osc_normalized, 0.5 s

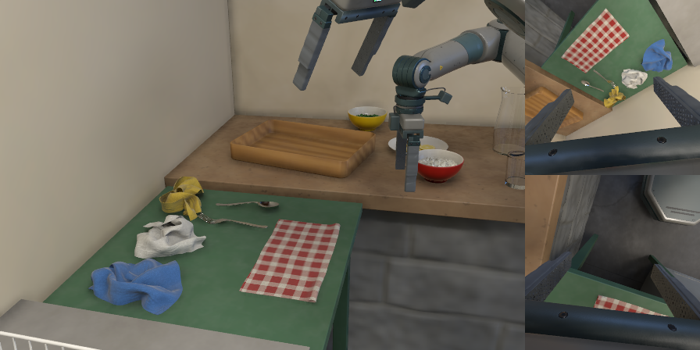R 355 -466 155, 0 0 -100, 0 100 0, 128. L 557 -124 491, 32 -35 -88, 74 68 0, 128. Base. Camera 602 780 694, 8 -92 -39, -100 -7 -4

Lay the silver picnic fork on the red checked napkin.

[0.324, -0.013, 0.004, -0.001, -0.005, -0.069, -1.00, 0.003, -0.002, -0.001, 0.000, 0.000, 0.000, -1.00, 0.000, 0.000, 0.000]
